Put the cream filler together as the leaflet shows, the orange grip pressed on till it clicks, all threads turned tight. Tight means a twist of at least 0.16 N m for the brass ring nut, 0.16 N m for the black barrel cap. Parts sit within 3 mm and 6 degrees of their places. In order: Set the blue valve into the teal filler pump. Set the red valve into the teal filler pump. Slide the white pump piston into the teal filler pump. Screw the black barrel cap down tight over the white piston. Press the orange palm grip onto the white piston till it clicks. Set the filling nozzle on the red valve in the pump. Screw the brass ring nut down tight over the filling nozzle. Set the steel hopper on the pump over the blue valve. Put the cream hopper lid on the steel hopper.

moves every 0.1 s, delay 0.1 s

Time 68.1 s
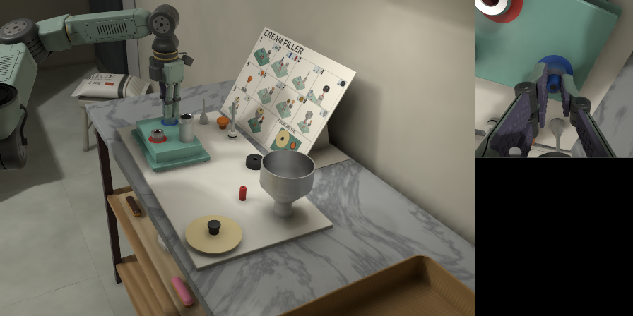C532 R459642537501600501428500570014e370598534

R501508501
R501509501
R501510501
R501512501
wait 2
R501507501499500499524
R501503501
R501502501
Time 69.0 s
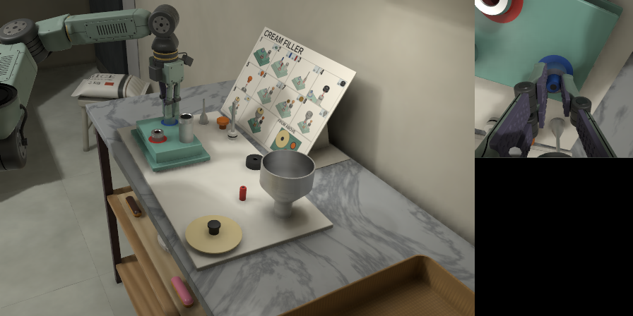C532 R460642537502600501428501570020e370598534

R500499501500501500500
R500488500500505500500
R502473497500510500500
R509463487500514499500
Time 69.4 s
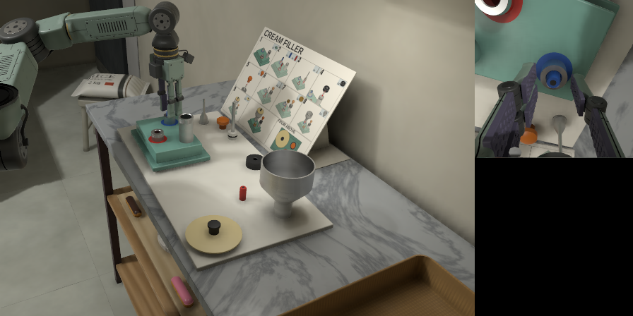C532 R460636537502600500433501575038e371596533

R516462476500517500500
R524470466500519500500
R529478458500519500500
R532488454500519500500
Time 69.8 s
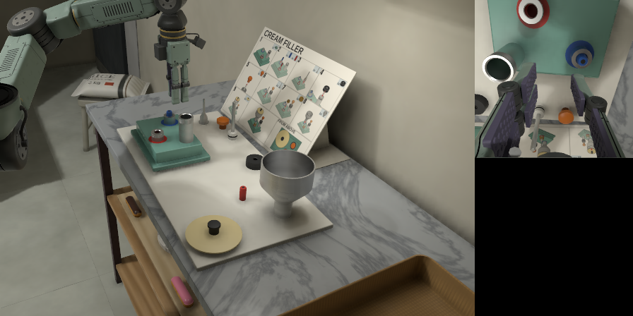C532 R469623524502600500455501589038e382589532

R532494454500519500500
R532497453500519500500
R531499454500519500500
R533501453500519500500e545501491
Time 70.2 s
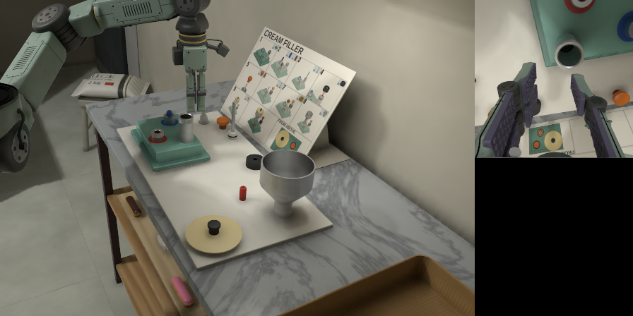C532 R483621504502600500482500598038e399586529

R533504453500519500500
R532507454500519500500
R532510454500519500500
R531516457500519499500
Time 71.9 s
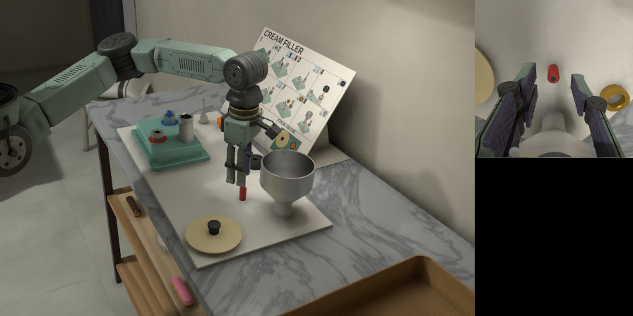C532 R511648467501600499546500589038e436599518

R504516499
R501512499
R500509499
hold
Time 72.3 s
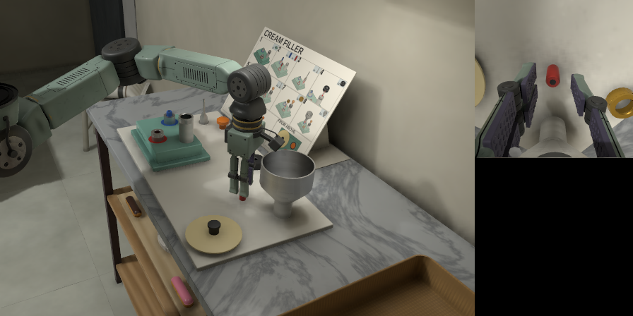C532 R512653467501600499546500589038e437602518

hold
hold
R500500500500500500470
hold
hold
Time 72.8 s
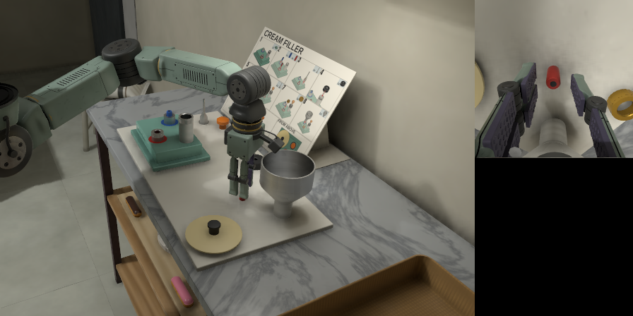C532 R512653467501600499546500589035e437602518

hold
hold
hold
hold
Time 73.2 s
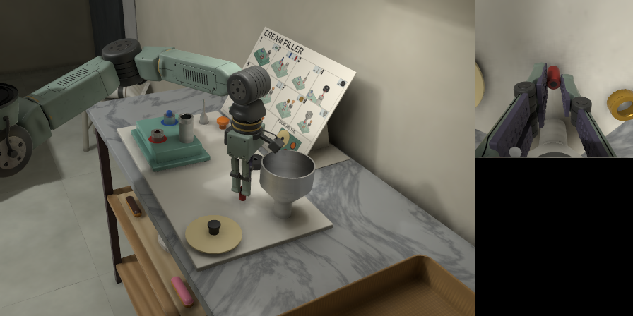C532 R512653467501600499546500589015e437602518

hold
hold
hold
R499492500
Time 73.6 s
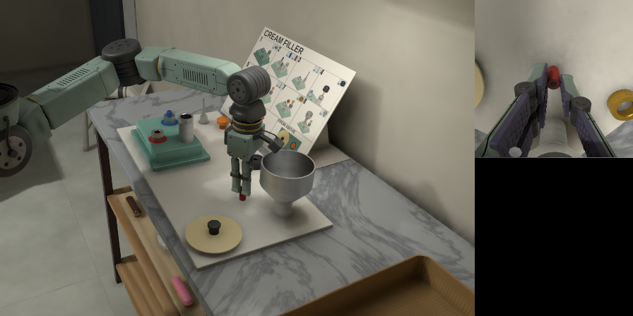C532 R512653467501600499546500589014e437602518

R497479501
R488467504
R474463508
R461466514e469487516
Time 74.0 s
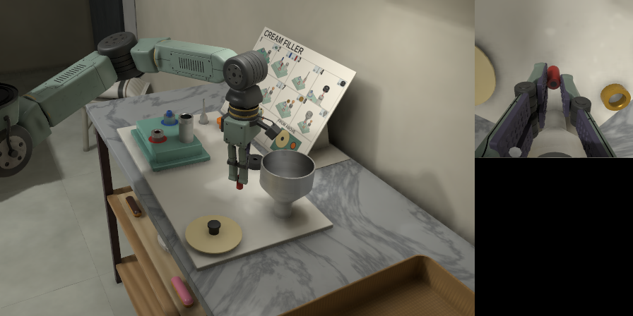C532 R506641468502600500546500589014e432596520

R454474519500500501500e462492520
R451482523e457496521
R449488527e452500521
R450492532e447502520
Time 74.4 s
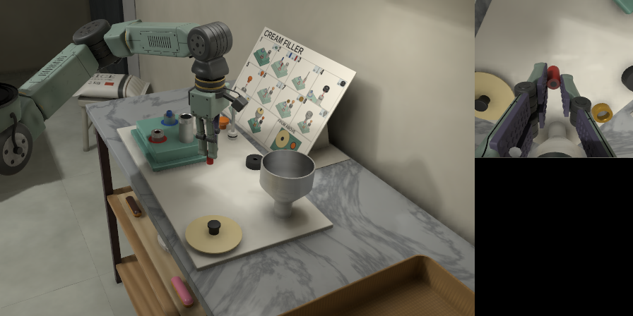C532 R486633477502600500546499589014e414594528

R453494537e441493514
R457496540e440495511
R460498543e444502508
R463500547e443497502
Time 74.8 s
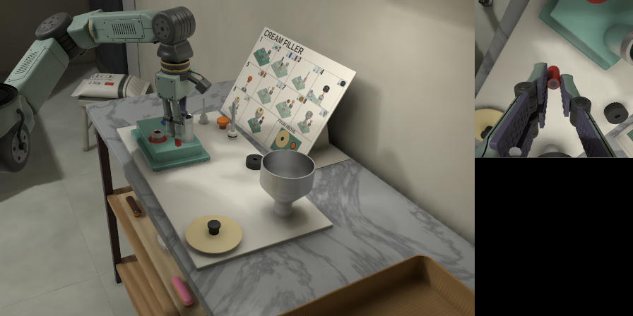C532 R468631493502600500546500589014e389593533

R466501549e447498499
R473502543501500501500
R482505532e474504498
R490505519e484498497
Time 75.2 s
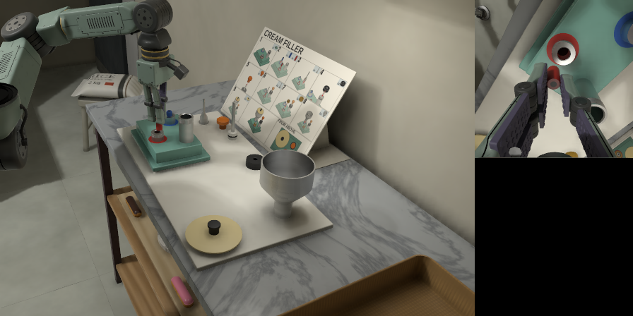C532 R456632511501600499546500589014e371594533

R497502508e493496498
hold
hold
hold
R500504500500500499500
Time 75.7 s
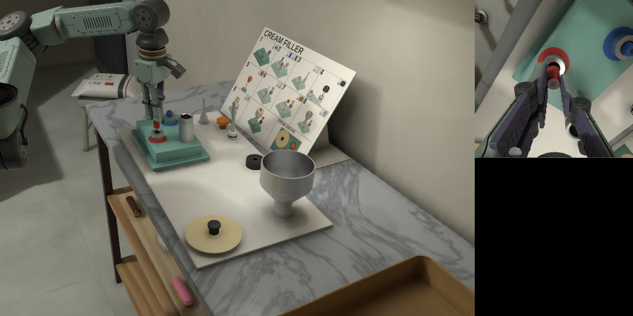C532 R455632513500600500546500589014e369593532

R501508500500500498500
R501509501
R500509500
R500511500
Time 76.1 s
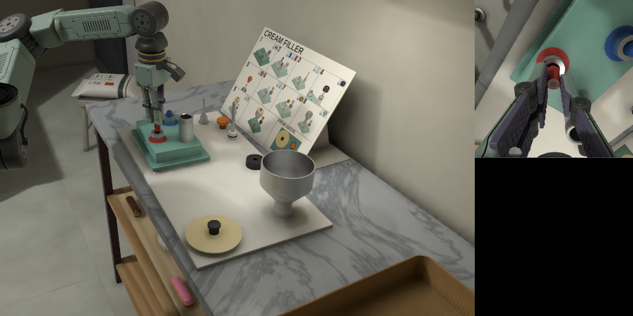C532 R455635513502600500546499589014e368595533

R500512500
R500513500
R500513500
R500511501
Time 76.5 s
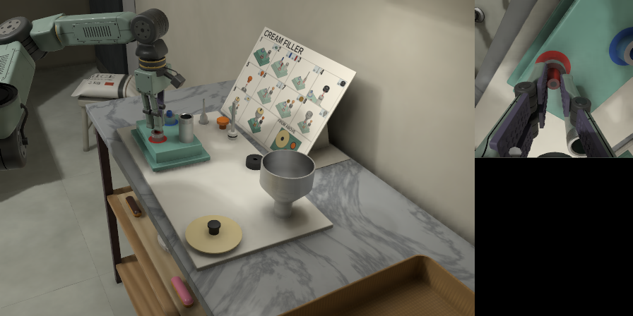C532 R455640513502600500546499589014e368598533

R500508501
hold
R500508501
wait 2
R500504501500500500518
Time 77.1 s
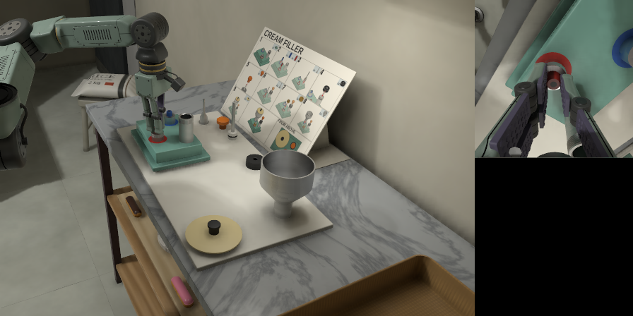C532 R455641513502600500546499589014e368598533

R500501501
R500498500
R500494499
R501485500
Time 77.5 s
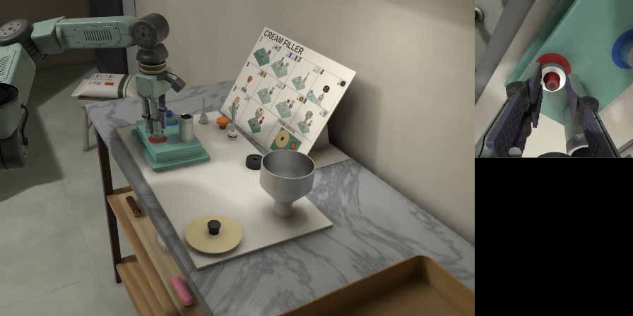C532 R455641513502600500546499589032e368598533

R504474502
R513465508
R525463515500500501500
R536471521
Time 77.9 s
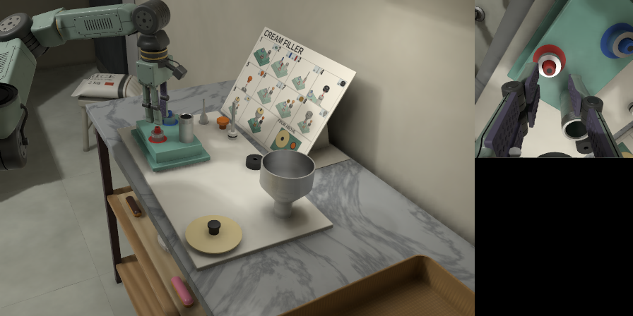C532 R459629515502600500546499589032e374591532

R542480524
R546488526
R548492527
R548497528501500500500
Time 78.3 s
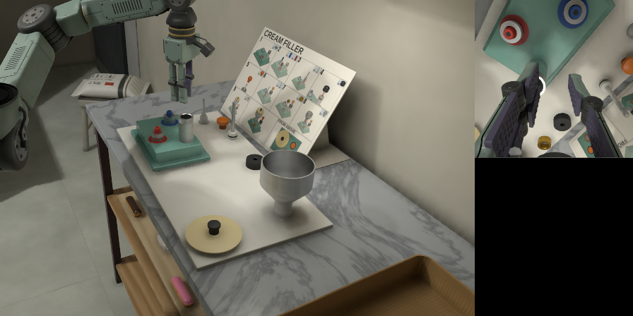C532 R476621525501600499546500589032e392588531

R548499529
R547504527501500500500
R545508526
R533516519
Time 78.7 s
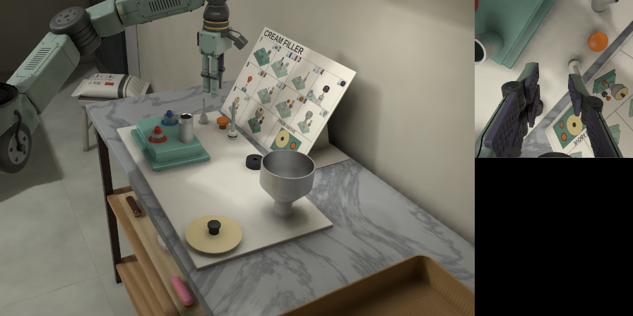C532 R496621537500600499546501589032e414589526

R518519511
R507514505
hold
hold
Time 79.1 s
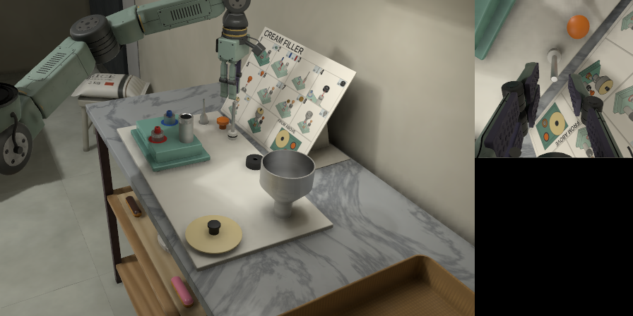C532 R503627541500600500546500589032e417591526

hold
R501510500
R501519501
R500523501
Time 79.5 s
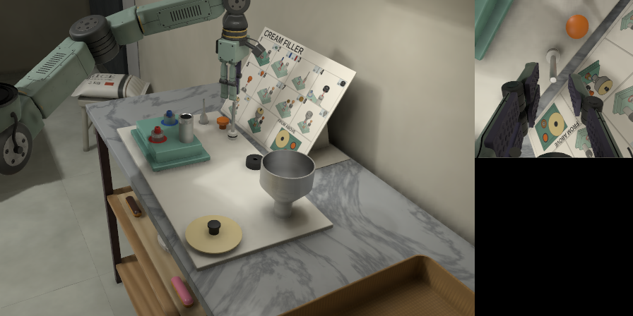C532 R503629541501600500546500589032e417593527

R500522500
R500517500
R500511500
R500505500
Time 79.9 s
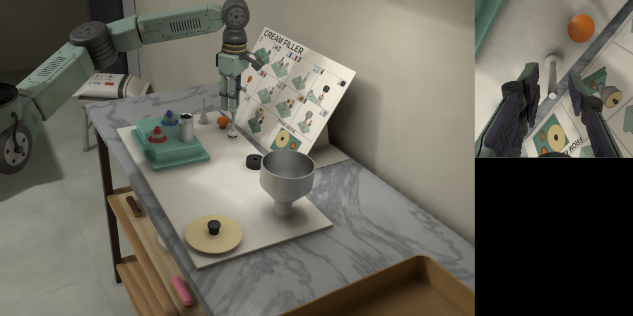C532 R503637542501600500546500589032e416596528

hold
hold
R500500500500500500468
hold
hold
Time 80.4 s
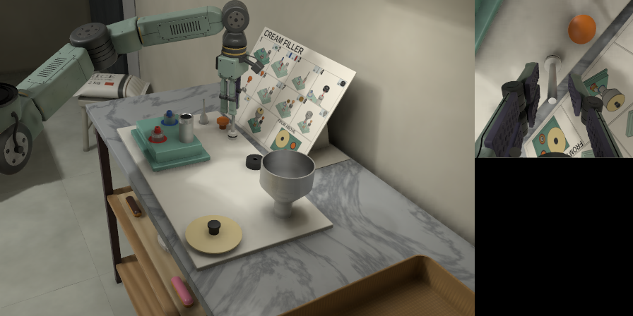C532 R503638541501600500546500589030e416597528

hold
hold
hold
hold
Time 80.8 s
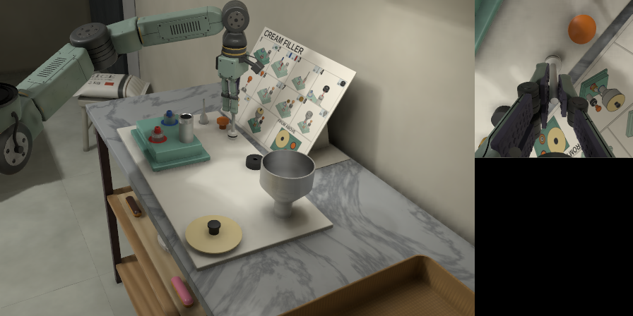C532 R503638541501600500546500589010e416597528

hold
R500498500
R500488500
R499475499
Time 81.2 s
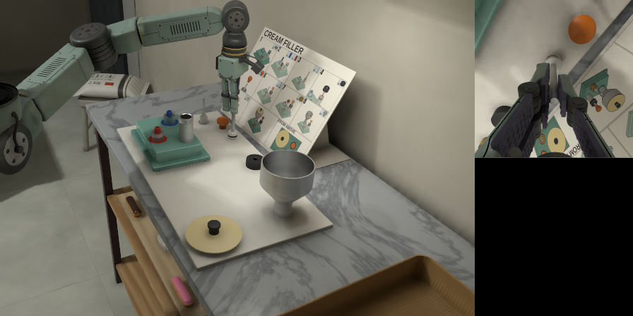C532 R503638541500600500546500589009e416596528

R496462497
R493454494
R487453489
R482457484
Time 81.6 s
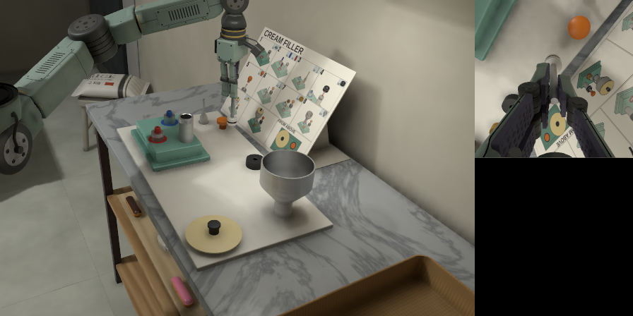C532 R501622540501600500546499589009e415587525

R475464479
R471470474
R467478471
R465485469499500501500
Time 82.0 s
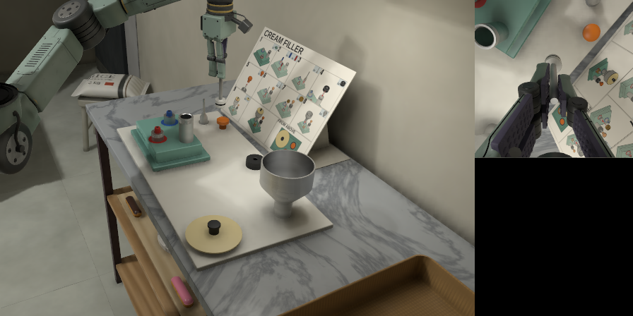C532 R490607530501600501546499589009e405580525

R463492468
R464497469
R472502476
R482505484499500501500
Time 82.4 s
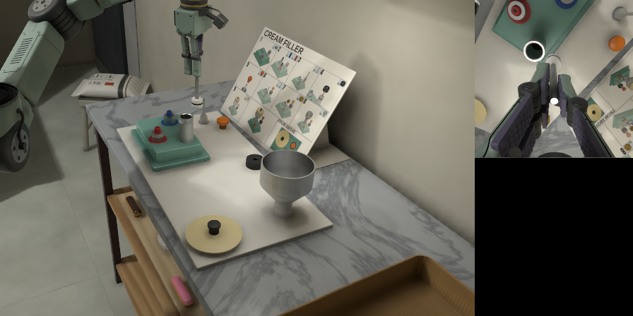C532 R475604517501600501546499589009e391578526

R492505493
hold
hold
hold
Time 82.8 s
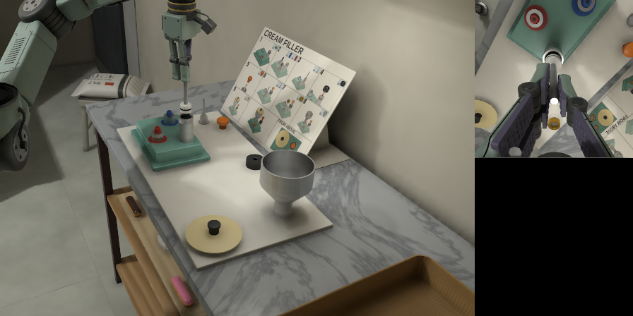C532 R472605514500600500546500589009e390578527

R499504499501500499500
R499508499
R499511499501500499500
R500513500
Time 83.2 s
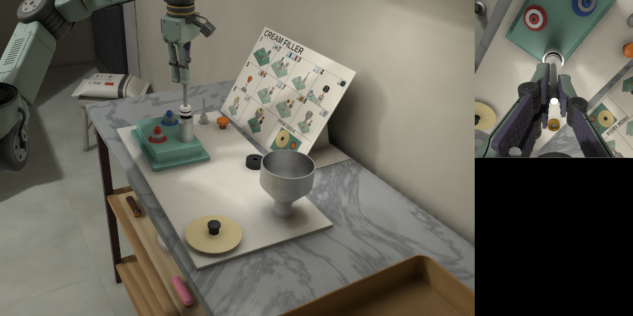C532 R472608514501600501546498589009e388580528

R500517500
R500523500
R500528500
R500529500
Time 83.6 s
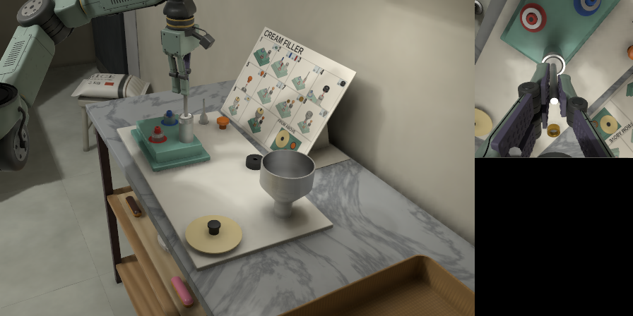C532 R472617514502600502546498589009e387583530

R500527501
R499523500
R500517500
R500512500
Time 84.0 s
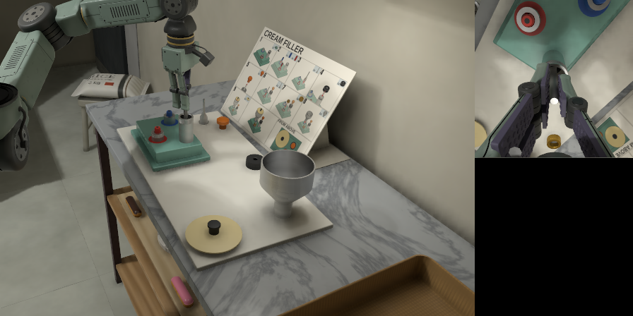C532 R472626514502600502546498589009e386588531

hold
hold
R500503500500500501540
R500501500500500501540
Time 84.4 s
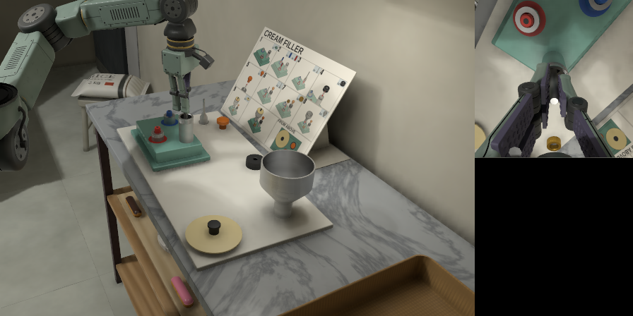C532 R472626514501600501546498589011e386588531

R500499500500500500540
R500495500500499500540
R500486500500495500540
R503477500500491500535
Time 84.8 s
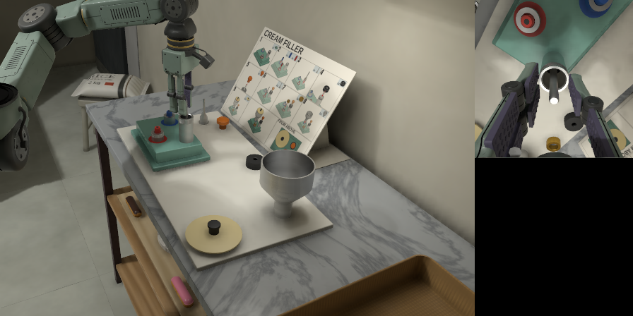C532 R472624514501600501543498590042e386586531

R517479497500487500500
R534488493499483500500
R545499491499482500500
R549504491500482500500
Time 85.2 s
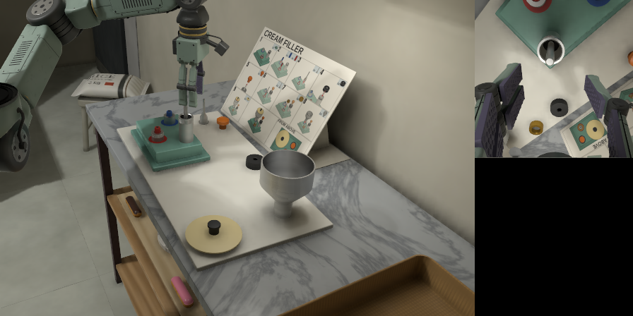C532 R484618511501600500522500598068e398581527

R549508491501482500500
R548512491501482500500
R547519491500481499500
R543525492500482499500
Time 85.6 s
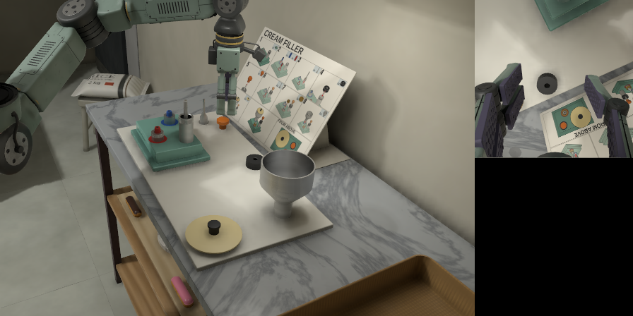C532 R504623508499600501495499600068e417581521

R538533493500481499500
R532539494500481499500
R522545496500482499500
R515547498500483499500
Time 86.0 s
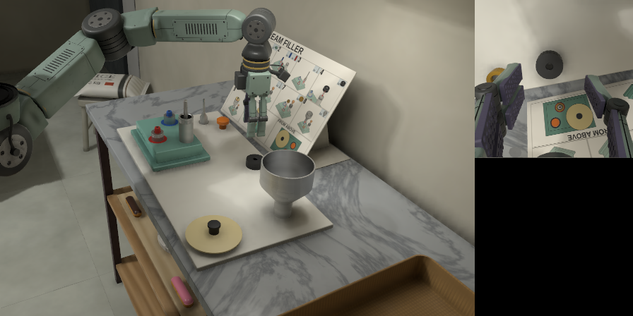C532 R518638505500600500468500595068e429587518

R507541499500486499500
R503530500500489500500
R500515500500494500500
hold
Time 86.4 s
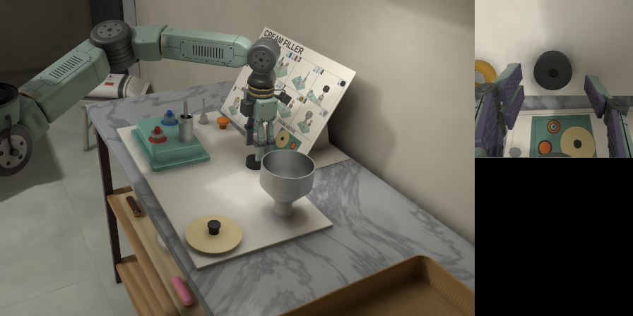C532 R520651505499600500453500588068e431592519

hold
R500500500
R500502500
R500510500
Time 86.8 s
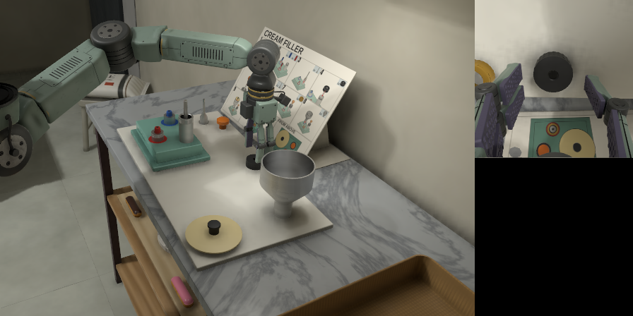C532 R520652505500600500453500588068e431592519

R499517500
R499517500
R500512500
hold
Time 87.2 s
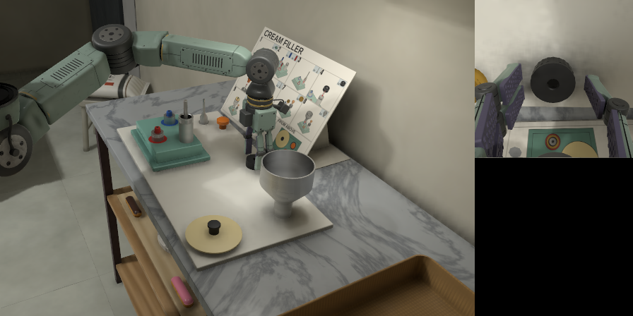C532 R520658505500600500453500588068e431595520

hold
R500500500
hold
R500500500500500500475
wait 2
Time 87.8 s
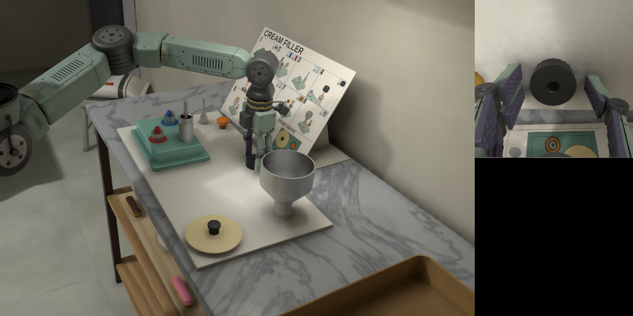C532 R520658505500600500453500588064e431595520

hold
hold
hold
R500498500500498500500
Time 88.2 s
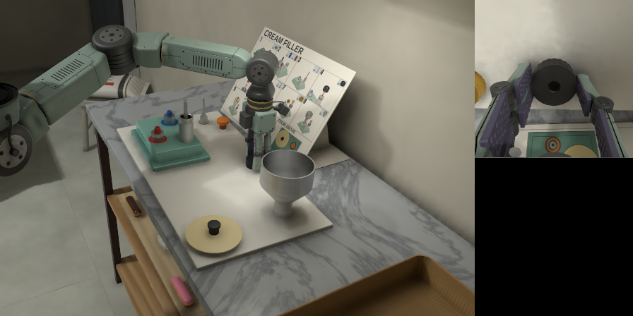C532 R520658505500600500453500588047e431595520

R500488500500490500495
R499474500500481500500
R496461500500472500500
R494452501500464500500e494485497
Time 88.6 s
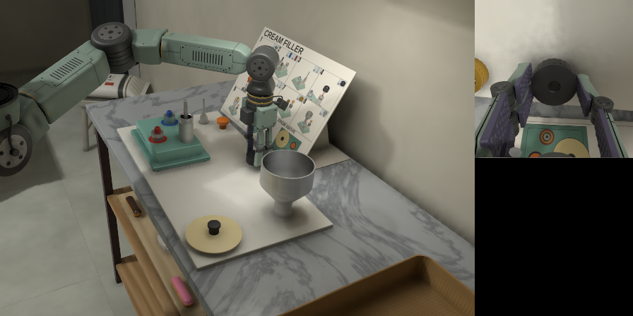C532 R519651505500600500438500578047e430590519

R489450502500461500500e490484498
R483453503500461500500e487484500
R476454504500460500500e481484503
R470460506499461500500e475485506
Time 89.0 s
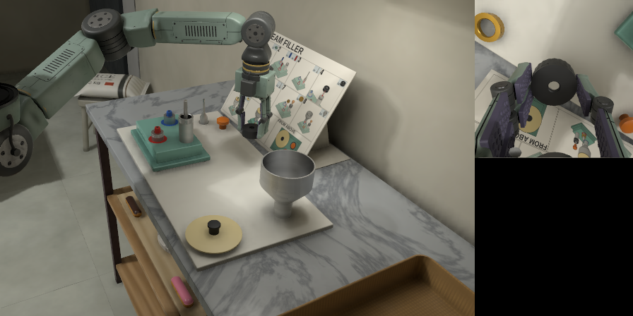C532 R514630506501600500405501532047e424583519

R464466507499461501500e470489509
R458472508499461501500e464488509
R454479509500460501500e460494512
R451485509500460501500e456495512
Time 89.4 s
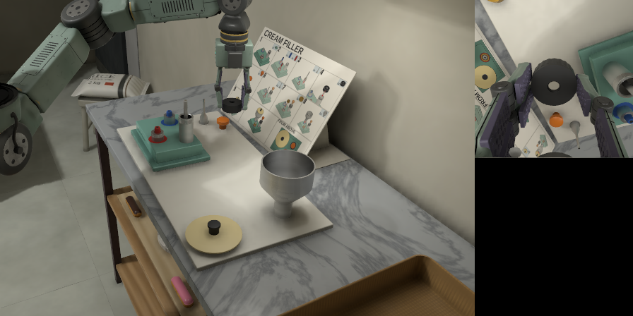C532 R498617509501600500403501476047e409578523

R451492509499461501500e453492508
R452497509499462501500e450489503
R462502507499469501500
R475505505499477501500
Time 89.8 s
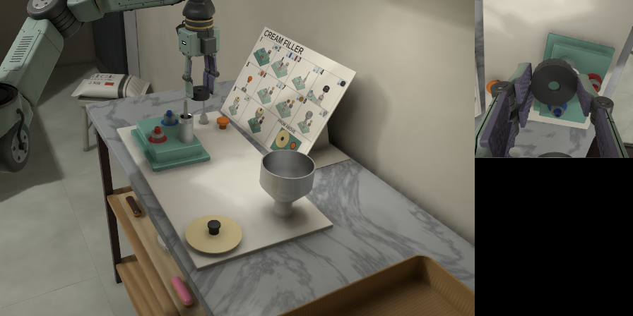C532 R478613512501600501430501428047e389575525

R488505502500488501500
R496502501500496500500
hold
hold
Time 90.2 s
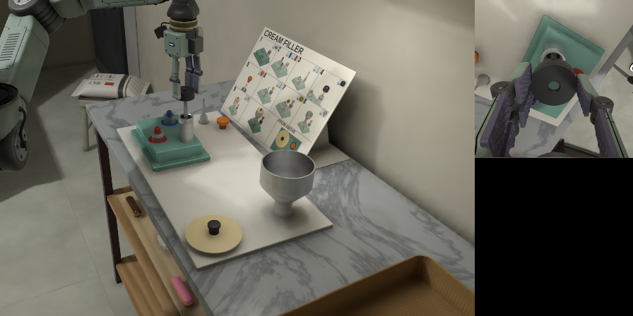C532 R473615513501600500442500418047e386574524

R501506500499500500500
R501512500
R501514500499500500500
R501513500
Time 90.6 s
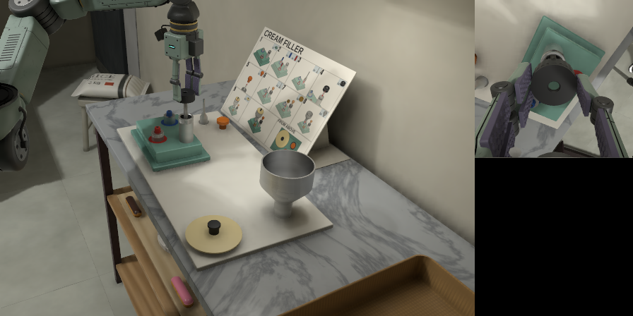C532 R474618513500600499442499418047e386576525

R500515500
R500519500
R500520500
R500517500
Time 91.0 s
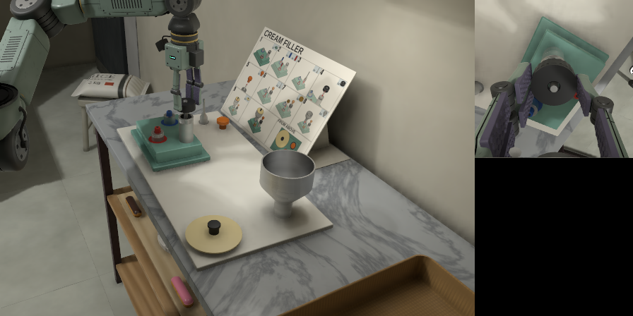C532 R474625513500600499442499418047e385578527

R500512500
R500509501
R500507500
R500505500
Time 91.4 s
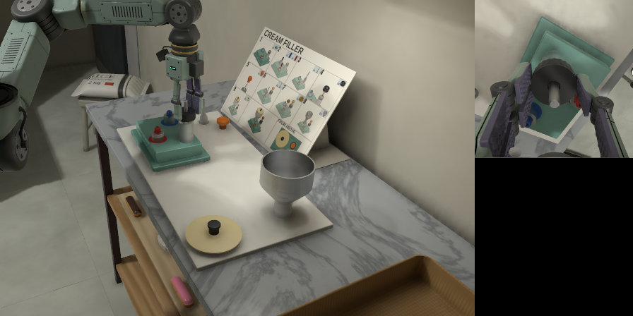C532 R474630513500600499442499418047e385580528

hold
hold
R500503500500524500500e503514507
R500503500500549500500
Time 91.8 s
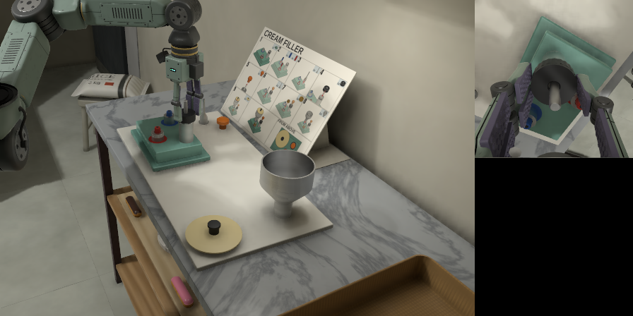C532 R474630513501600499432500426047e385582529

R500503499500559500500
R500503499500561500500
R500503499500561500500
R500503499500561500500e505515505
